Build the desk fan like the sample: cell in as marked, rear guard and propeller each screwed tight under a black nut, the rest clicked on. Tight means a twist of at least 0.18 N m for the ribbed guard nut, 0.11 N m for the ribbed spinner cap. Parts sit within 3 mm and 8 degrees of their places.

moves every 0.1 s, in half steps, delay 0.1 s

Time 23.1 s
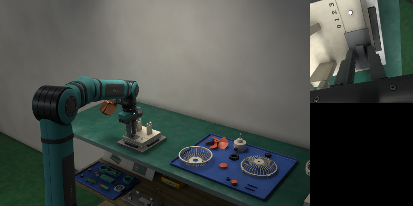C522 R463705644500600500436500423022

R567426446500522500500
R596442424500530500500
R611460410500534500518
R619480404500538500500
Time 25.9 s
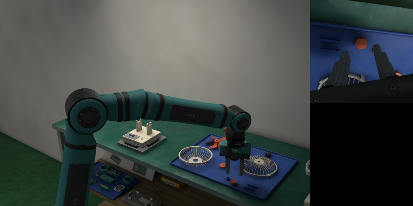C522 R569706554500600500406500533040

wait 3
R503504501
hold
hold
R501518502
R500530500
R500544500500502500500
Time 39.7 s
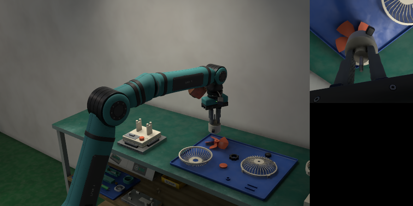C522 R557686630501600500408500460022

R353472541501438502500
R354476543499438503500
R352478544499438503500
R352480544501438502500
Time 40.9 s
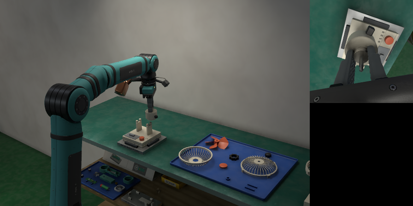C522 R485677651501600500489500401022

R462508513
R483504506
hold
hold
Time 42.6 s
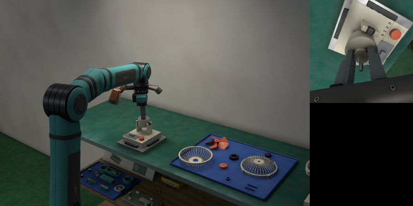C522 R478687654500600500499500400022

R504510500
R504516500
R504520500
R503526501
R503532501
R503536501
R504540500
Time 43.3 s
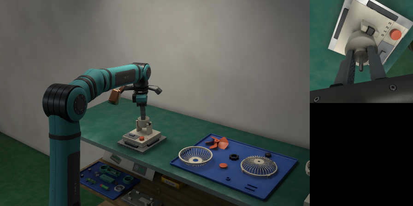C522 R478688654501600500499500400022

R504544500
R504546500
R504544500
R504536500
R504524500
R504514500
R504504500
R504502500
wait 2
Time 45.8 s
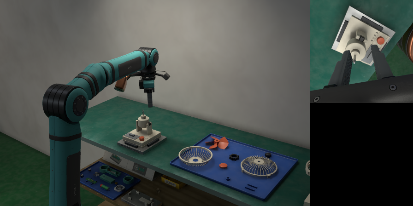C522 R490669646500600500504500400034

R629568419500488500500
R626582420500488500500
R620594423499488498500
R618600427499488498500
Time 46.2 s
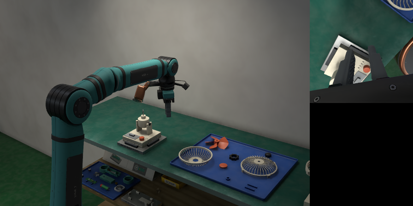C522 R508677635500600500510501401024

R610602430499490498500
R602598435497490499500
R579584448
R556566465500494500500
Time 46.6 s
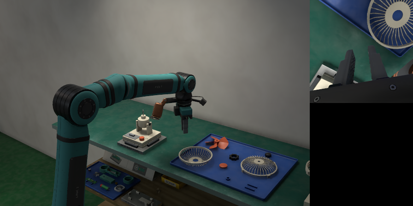C522 R526692623500600500516500401024

R531542482500498500500
R516522492
hold
hold
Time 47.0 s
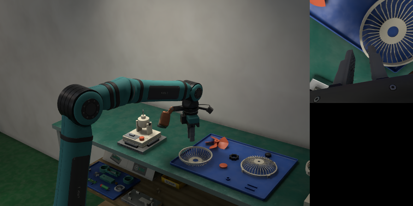C522 R532701618500600500519500402024

hold
hold
R502516499
R500530500
R500542500
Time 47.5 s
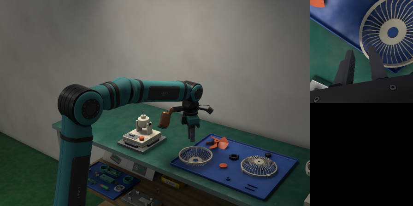C522 R533702618500600500518500402024

R501546502
R503544501
R502538499
R502528499
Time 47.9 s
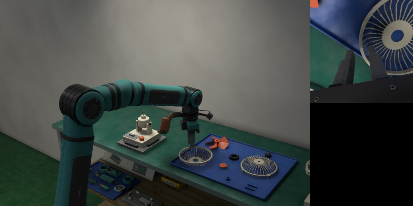C522 R532709618500600500518500402024

R502518499
hold
R503506501
hold
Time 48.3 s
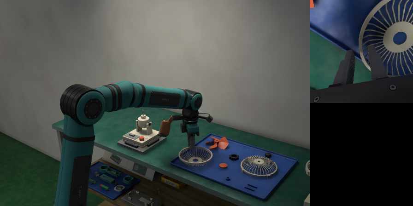C522 R532711618500600500518500402024

R503502501500500500476
hold
R502502499
hold
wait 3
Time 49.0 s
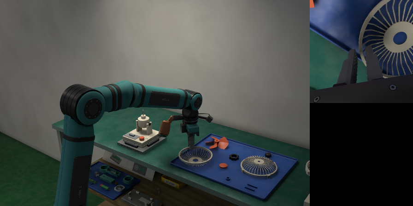C522 R532711618500600500518500402006

hold
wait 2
R498480505500506500500
R492454511500514500500
R477422525500536500500
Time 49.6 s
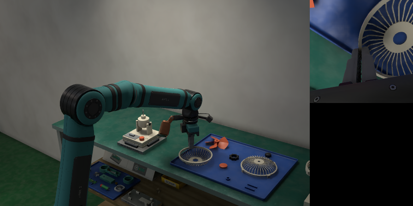C522 R532711619500600500518500402004

R459402539500558500500
R446390552500576500500
R439386560501586502500
R434388565501594502500
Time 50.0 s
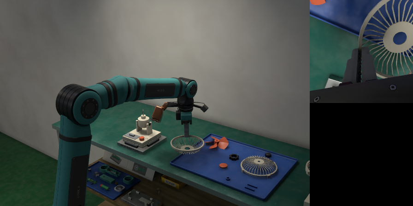C522 R526696624501600499490500400004

R431390567501598502500
R428394570500602500500
R424398572502604499500
R424406575502608499500
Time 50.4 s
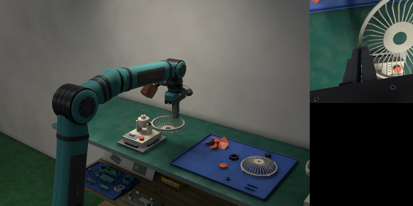C522 R515678635500600499440499420004

R424418575503608501500
R426448571501604502500
R434480565501594502500
R454514546500568500500
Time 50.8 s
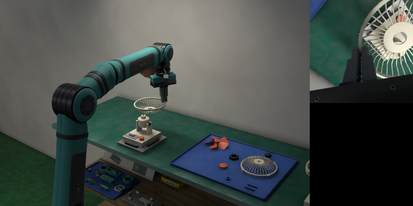C522 R502663647500600500405500470004

R473532527500540500500
R491530509500518500500
R497520504
hold
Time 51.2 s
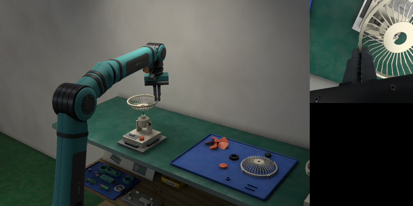C522 R496666654500600499400500500004

R503504501
hold
hold
hold
R504516498
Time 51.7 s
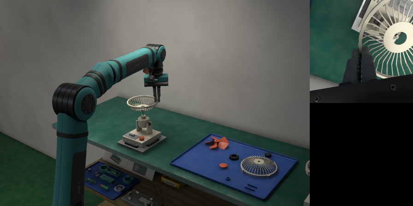C522 R496667654500600500400500501004

R504530498
R504546498
R504552498
R504552498
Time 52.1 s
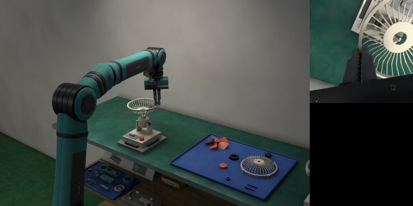C522 R496672654500600500400500501004

R504550498
R503542501
R502534499
R502524499
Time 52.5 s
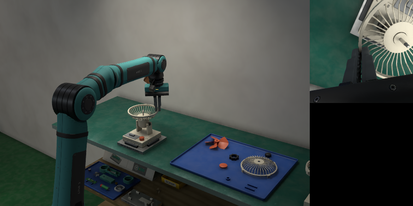C522 R496679654500600500400500501004

R502516499
hold
hold
R503506501500500500514
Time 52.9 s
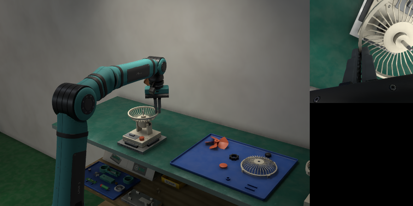C522 R496681653500600500400500501004

hold
hold
hold
hold
hold
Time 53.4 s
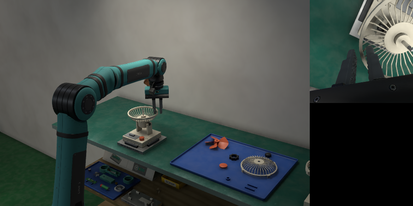C522 R496682654500600500400500501018

R505476497
R514454493500496500500
R548452471500480500500
R586472449500462500500
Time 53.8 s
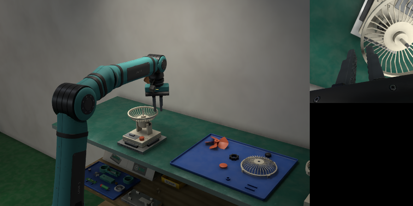C522 R497677653500600500400500499018

R616500432501448502500
R627520424501442502538
R629536423500440500500
R629542423499440498500
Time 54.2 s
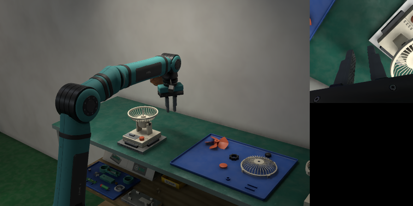C522 R514677642500600501404500471033

R629548423499442498500
R627550424500442500500
R627554424498442501500
R627556424498442501500
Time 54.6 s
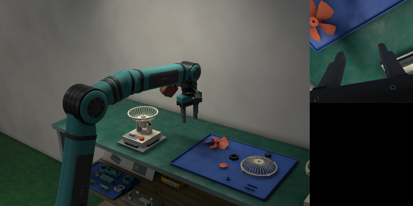C522 R535684629500600501419500441056

R626558425499442498500
R625560423499444498500
R624562426499444498500
R622564427497444499500
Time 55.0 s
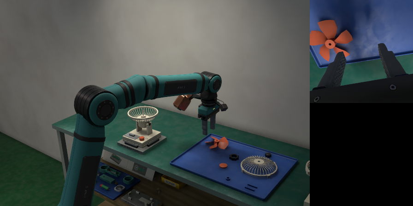C522 R555693617500600501443500418056

R616564432500448500500
R605560438500452500500
R581552452500464500500
R559540466499474498500
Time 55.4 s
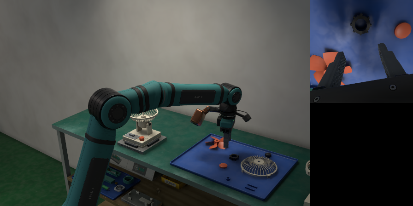C522 R573703606499600501469500405056

R533526481
R516514492
hold
hold
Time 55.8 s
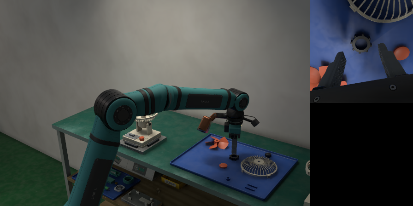C522 R578707602500600500478500403056

hold
R503516501
R503530501
R503544501
R503546501
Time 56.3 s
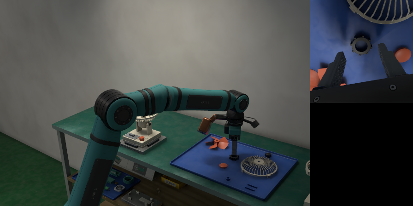C522 R578709602500600500477500403056

R502544499
R502538499
R502530499
R502520499
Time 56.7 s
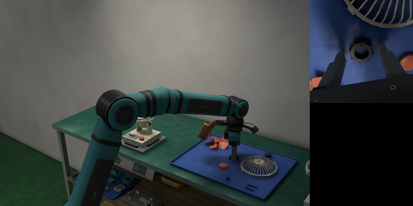C522 R578716602500600500477500403056

hold
hold
R503504501
R503504501500498500460
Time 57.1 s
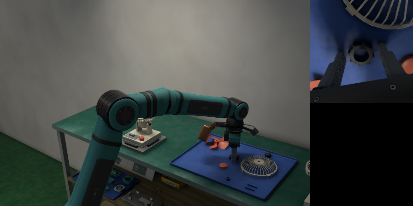C522 R578717602500600500477500403056

R503504501500498500460
R502504499500500500460
R502504499500500500490
R502504499498500501490
R503504501498500501490
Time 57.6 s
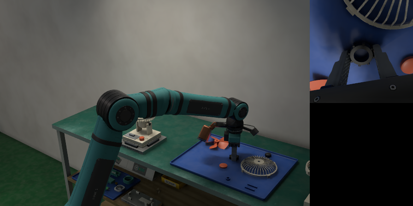C522 R578717602501600500478500403040

hold
R503504501
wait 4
R491482505501496502500
R475460513501490502500
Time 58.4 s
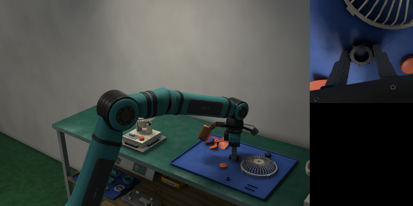C522 R578717602500600499478500403040

R443436529500480500500
R413426544500470500500
R391424555500464500500
R382426560501460502500
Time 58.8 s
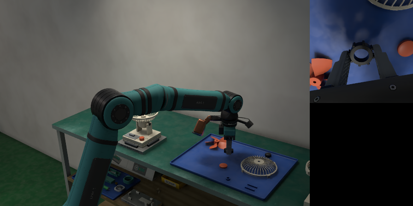C522 R571709606500600500487500401040

R379430562501458502500
R375432563501458502500
R373436564500458500500
R373436564500458500500
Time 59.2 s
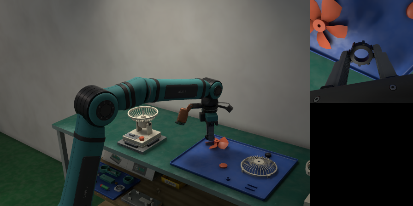C522 R551696617500600500510500401040

R373440563501456502500
R373440563501456502500
R371442563501456502500
R372444565501456502500
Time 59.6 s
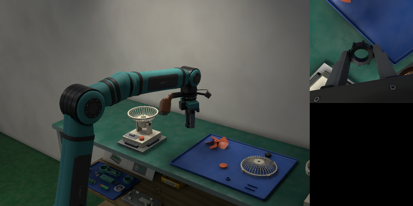C522 R529686627501600500534499406040

R370446566501456502500
R370448566501456502500
R368452567501456502500
R368460567499454503500
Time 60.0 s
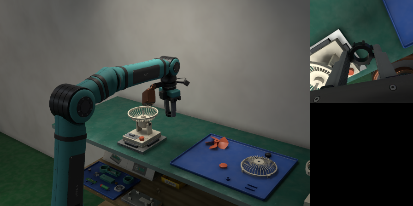C522 R510677637501600500554500416040

R372470565499456503500
R382482560500460500500
R409502546501468502500
R439518531501478502500
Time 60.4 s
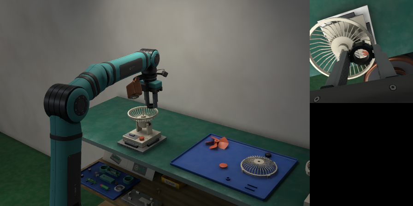C522 R486670649501600499575499434040

R470522515
hold
hold
hold
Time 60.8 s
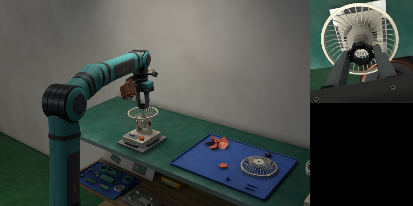C522 R478673653500600500581500442040

R503502501
hold
R503504501
R504510503
R504518503
R504526503
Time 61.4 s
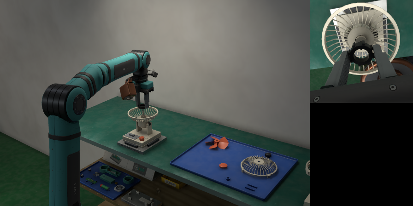C522 R478673654500600500581500442040

R503534501
R502538499
R503540501
R503538501
